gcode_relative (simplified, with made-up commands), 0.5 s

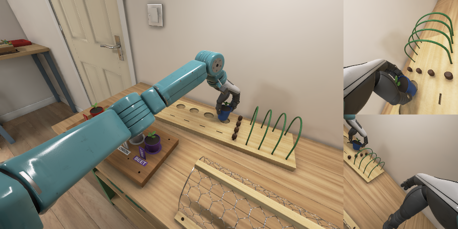R 502 -309 239, 0 0 -100, 100 0 0, 96, tips 15 -12 123, 21 106 124, 4 106 125. L 728 70 79, 0 0 -100, -79 61 0, 42, tips 16 -17 125, 23 -74 125, 6 -75 125. Base. Head 27 37. Camera 206 40 418, 70 37 -61, 46 -89 0

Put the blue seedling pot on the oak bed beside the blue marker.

T2 G91 G1 X-63.3 Y81.4 Z18.6 A0.0 B-0.3 C-0.7 S27.2
T2 M100 (thumb) -0.6 -1.1 -0.2
